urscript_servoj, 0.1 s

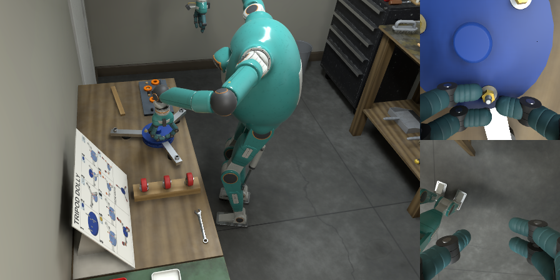R joints 70 96 -41 131 -69 96 -62, 307 -310 210, 0 0 -100, 47 -88 0, 40, tips 0 -29 145, 12 28 146, -12 28 146. L joints 50 96 -57 116 -88 72 -123, 353 412 37, -1 -1 -100, -92 -38 1, 7, tips 0 14 130, 12 -15 132, -12 -5 128. Torso joints 484. Base. Camera 46 1694 1187, 6 -75 -66, -99 -13 5
servoj([1.2246, 1.6813, -0.7205, 2.2822, -1.2041, 1.6683, -1.0842]) # right
rq_move(175) # right
set_thumb([0.000, -0.029, 0.145]) # right
set_index([0.012, 0.028, 0.146]) # right
set_middle([-0.012, 0.028, 0.146]) # right
servoj([0.8776, 1.6708, -0.9871, 2.0195, -1.5419, 1.2565, -2.1527]) # left
rq_move(241) # left
set_thumb([0.000, 0.014, 0.130]) # left
set_index([0.012, -0.015, 0.132]) # left
set_middle([-0.012, -0.005, 0.128]) # left
set_torso([0.484])
set_base([0.000, 0.000, 0.0000])

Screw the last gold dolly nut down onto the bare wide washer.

servoj([1.2276, 1.6857, -0.7171, 2.2842, -1.2007, 1.6684, -1.0841]) # right
set_index([0.012, 0.027, 0.146]) # right
servoj([0.8818, 1.6789, -0.9888, 2.0383, -1.5466, 1.2550, -1.6416]) # left
rq_move(235) # left
set_index([0.012, -0.014, 0.131]) # left
set_middle([-0.012, -0.011, 0.130]) # left
set_torso([0.483])
set_base([0.000, 0.000, 0.0001])
